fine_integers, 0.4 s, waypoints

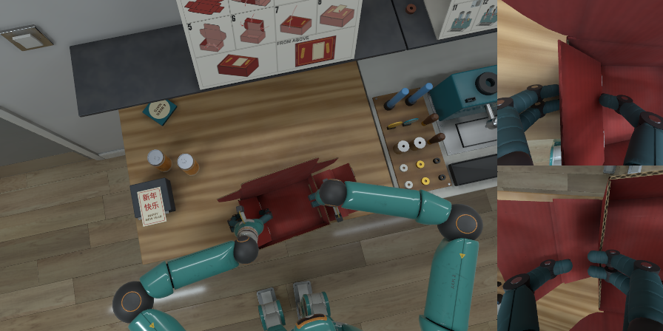R 503 -154 73, 4 -18 -98, -15 97 -19, 20, tips 0 -19 130, 12 18 131, -12 18 130. L 492 103 41, 41 -16 -90, 5 -98 20, 50, tips 0 35 131, 12 -33 132, -12 -33 132. Base. Camera 449 119 1193, 18 -3 -98, -20 -98 0
50309,-15424,7317,-2412,30964,-2915,1969,0,-1894,12966,1152,1792,13090,-1151,1777,13049,49182,10342,4137,28849,1430,6170,5040,0,3465,13136,1152,-3295,13185,-1151,-3275,13205,0,0,0

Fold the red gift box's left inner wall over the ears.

50294,-15573,6507,-2392,31019,-3148,2425,0,-1886,12964,1151,2155,13463,-1151,2237,13378,50640,10803,2152,30942,2301,8441,4852,0,3272,13140,1152,-3236,13216,-1152,-3221,13222,-2,-1,0
